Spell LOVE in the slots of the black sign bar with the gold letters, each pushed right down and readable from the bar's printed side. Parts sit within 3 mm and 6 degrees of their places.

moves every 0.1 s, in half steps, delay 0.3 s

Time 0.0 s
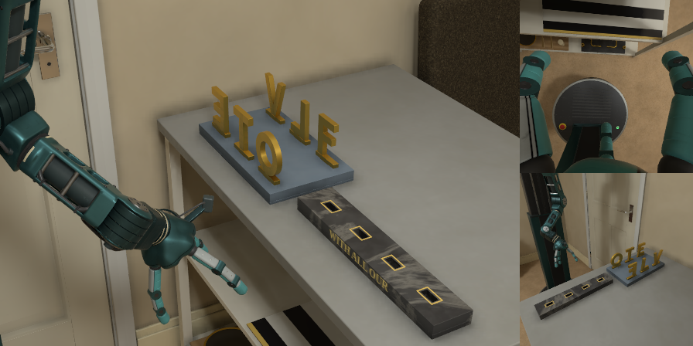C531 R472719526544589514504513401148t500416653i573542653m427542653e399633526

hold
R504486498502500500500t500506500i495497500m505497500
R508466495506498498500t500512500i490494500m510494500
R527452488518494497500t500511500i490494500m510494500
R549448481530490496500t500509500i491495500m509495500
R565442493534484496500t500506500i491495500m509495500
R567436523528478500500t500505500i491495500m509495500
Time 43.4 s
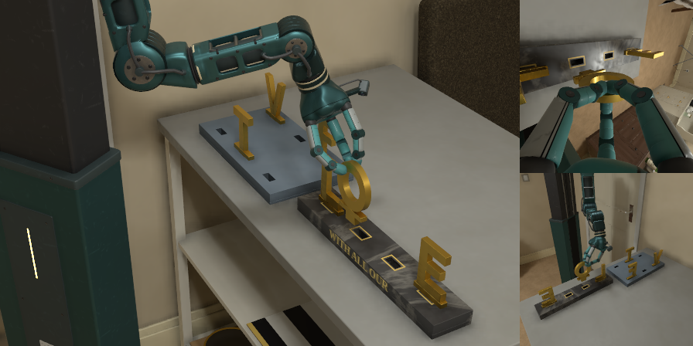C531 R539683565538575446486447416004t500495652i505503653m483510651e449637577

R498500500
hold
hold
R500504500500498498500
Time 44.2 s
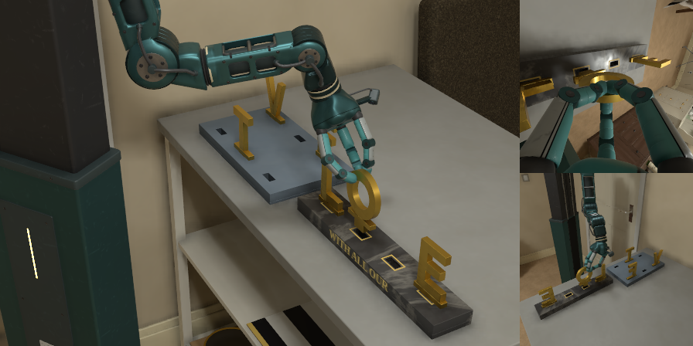C531 R542688566538576447487448416004t500495652i505503653m483510651e452637577

R502516500
R502518500
R500518500
R498518500
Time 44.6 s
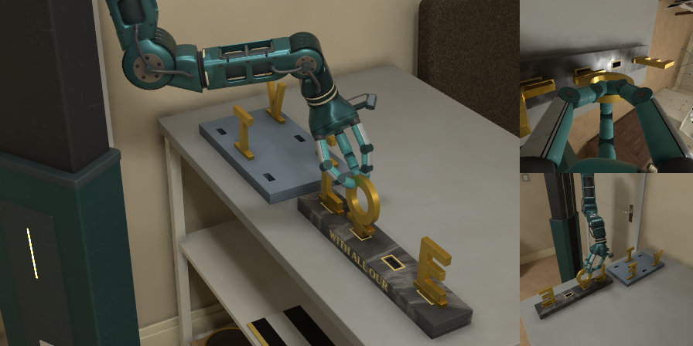C531 R542691566539576448487448415004t500495652i505503653m483510651e451637577

R498516500
R500510500
hold
hold
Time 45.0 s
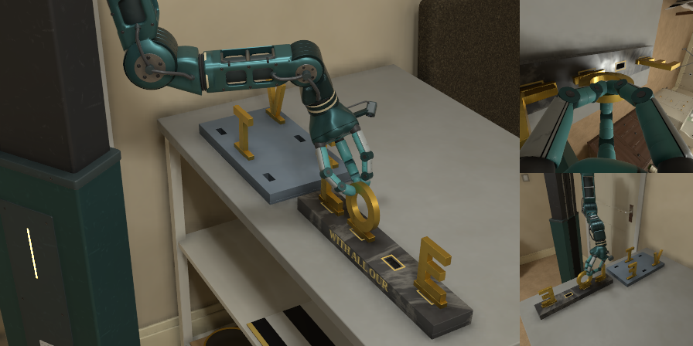C531 R542695566539576448487448415004t500495652i505503653m483510651e451637577

Rt500516490i475485479m521488487
Rt500497500i502501500m491505499
Rm491505498
R498506500m491505498
Rm488507499
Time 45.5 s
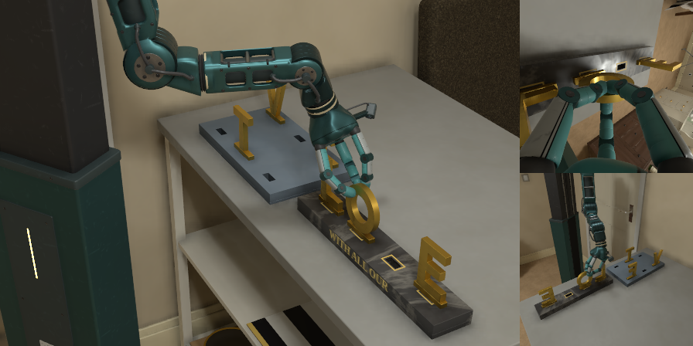C531 R542695566540575448487448416005t500494653i506503653m483510651e451637577

Rm489506502
Rm493504503
hold
hold
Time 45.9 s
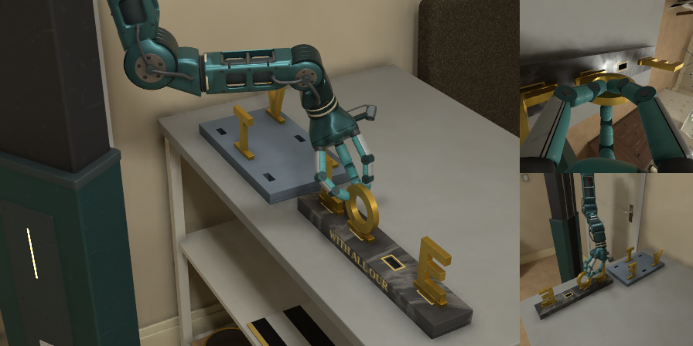C531 R542696566539576448487448415018t500491653i508505653m471517649e451637577

R503482510
R508462523
R512446533
R511438541m501500501
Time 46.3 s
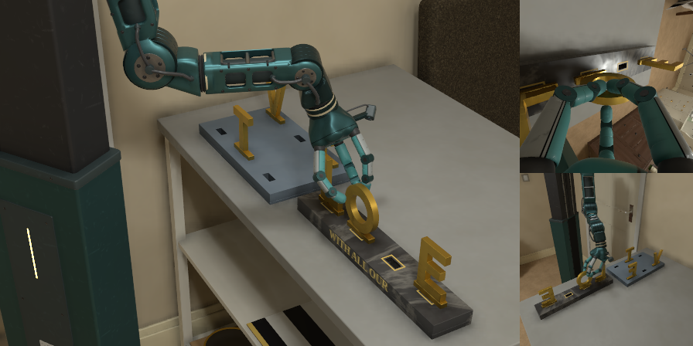C531 R542696566539576448487448415021t500491653i508505653m466520652e451637577

R506436559502500500500
R498440580504498498500
R485458599504496494500
R472480610507496492500
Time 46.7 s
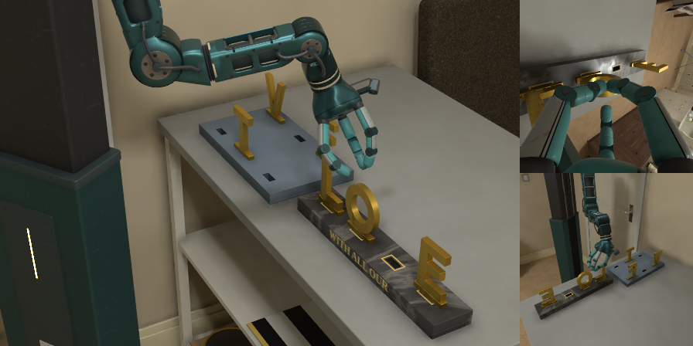C531 R544684573540576448487448415021t500492653i508505653m466520652e453636579

R464492616509496493500
R464492618509496493500
R464494618509494493500
R466494618511494493500
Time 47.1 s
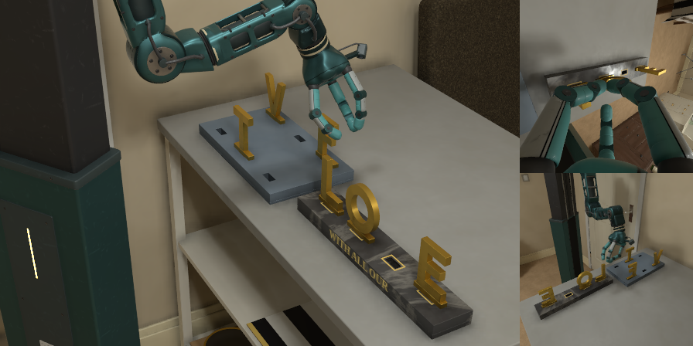C531 R540677595544576452487453413021t500491653i508505653m466519653e452636583

R466496616511494493500
R464496616508494495500
R462496618506496496500
R462498618506498500500
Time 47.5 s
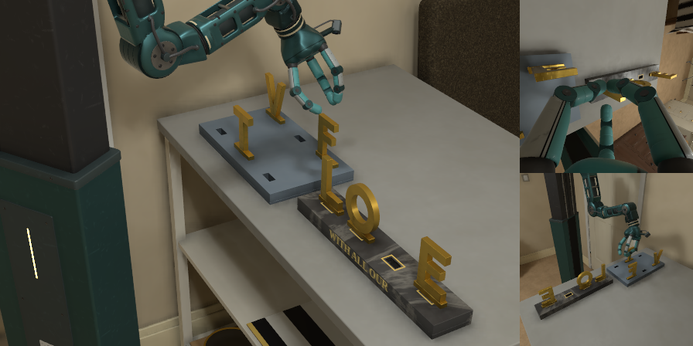C531 R532675620550576459488459410021t500491653i508505653m466519653e450636587

R462500618506498504500
R462500618506498506500
R462500616503498508500
R462500614503500512500
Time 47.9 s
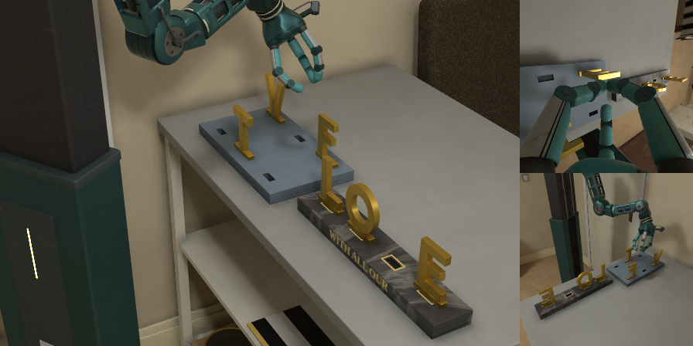C531 R524675645552577463489463408021t500491653i508505653m466519653e452634596

R463506604503502514500
R466516588503502512500
R476530554503500508500
R488534523
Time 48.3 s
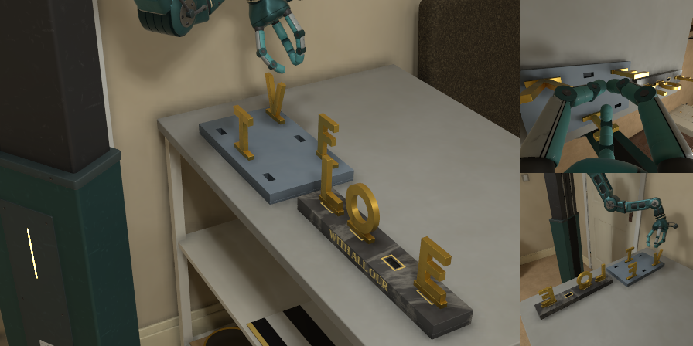C531 R515675669547581464492464407021t500491653i508505653m466519653e455627613

R498524504502500502500
hold
hold
R500500500
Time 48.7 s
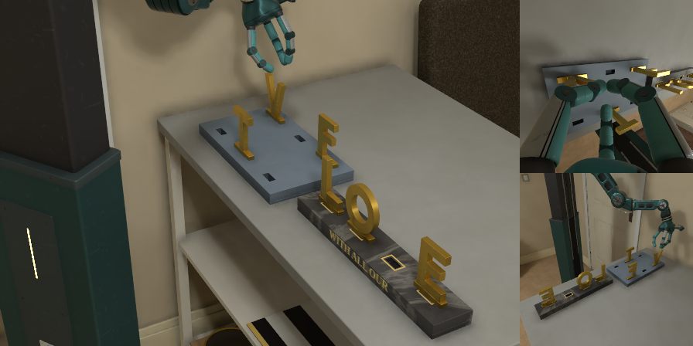C531 R511681679542583465493464407021t500491653i508505653m466519653e457621623

R500504500t500503500i496498499m503498500
R500518496t500504500m505497500
R501536490
R501550484500500502500m505497500
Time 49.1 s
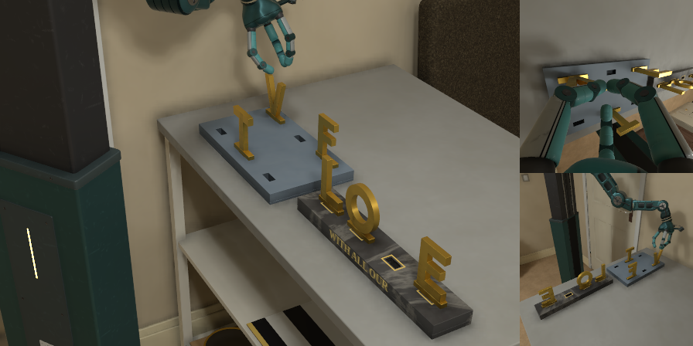C531 R511681679542584465493465407021t500492653i508505653m467519653e457621623

R501552484m505497500
R499546488m505497500
R497534492m505497500
R498518496m505497500
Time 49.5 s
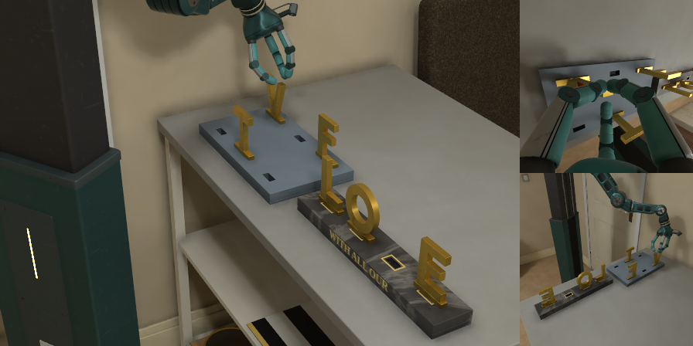C531 R511689677541584465493464407015t500493654i507504654m472516653e457621622

R498506498m505497500
Rm505497500
Rm505497500
Rt500509495i489494493m509495495
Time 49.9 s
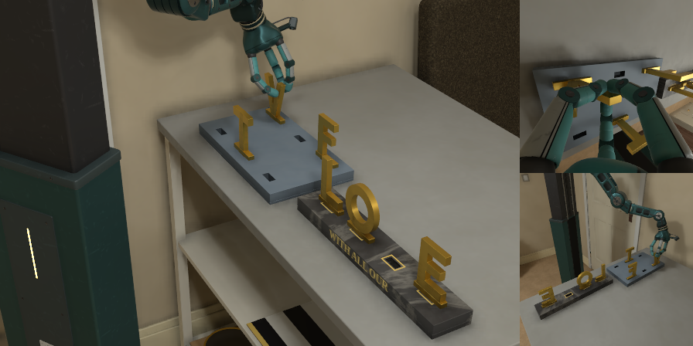C531 R511695675541584465493465407010t500493654i507504654m478513653e458621622

Rt500522486i474485479m525486484
Rt500532476i463478463m536479470
Rt500534474i461477459m538478468
Rt500533474m537479469
